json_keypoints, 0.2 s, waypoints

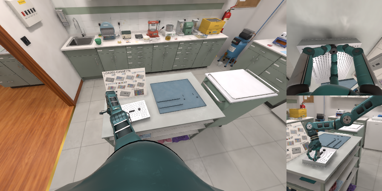R 514 256 59, 19 -5 -98, 97 -16 20, 19, tips 0 -19 152, 14 8 151, -15 9 152. Base. Camera 108 4 840, 63 2 -78, 3 -100 0
{"arm": {"points": [490.8, 261.1, 176.7, 495.2, 258.7, 55.2, 533.0, 252.5, 63.0], "thumb": [0.0, -19.3, 151.9], "index": [14.4, 8.3, 151.3], "middle": [-15.1, 8.7, 152.5]}, "base": [0.0, 0.0, 0.000]}

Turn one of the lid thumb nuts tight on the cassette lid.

{"arm": {"points": [494.4, 268.7, 177.8, 503.2, 261.6, 57.7, 522.2, 247.0, 62.4], "thumb": [0.0, -11.4, 148.3], "index": [5.1, 2.9, 146.3], "middle": [-1.4, 2.4, 145.5]}, "base": [-0.1, 0.0, 0.000]}
